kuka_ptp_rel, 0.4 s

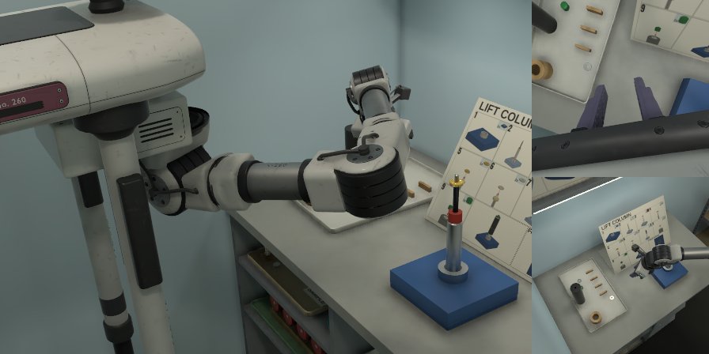R joints 65 99 -82 124 -91 70 33, 716 32 189, 36 21 -91, 49 -87 -1, 38. Torso joints 613. Base. Camera -106 -1036 819, 40 81 -43, 87 -48 -8

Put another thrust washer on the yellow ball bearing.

PTP_REL {A1 -10.13, A2 -4.44, A3 -7.49, A4 -2.94, A5 -6.29, A6 -3.31, A7 -2.81}
SET_torso({t1 -0.9})
